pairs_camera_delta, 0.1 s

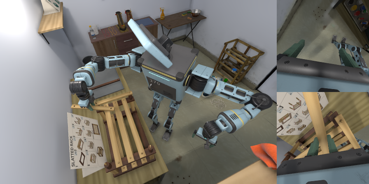R -314 102 872, 9 63 78, 12 -78 61, 27. L 444 343 896, 9 63 77, -80 -42 43, 110. Base. Camera 1084, -9 -63 -77

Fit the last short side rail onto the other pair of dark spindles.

R: position x=+10 y=+20 z=-25 rotation rx=+0.1 ry=+0.9 rz=+1.6 grip=-27 | L: position x=+0 y=+0 z=+0 rotation rx=+0.0 ry=-0.1 rz=+0.1 | base forward=+0 left=+0 turn_left=+0.0
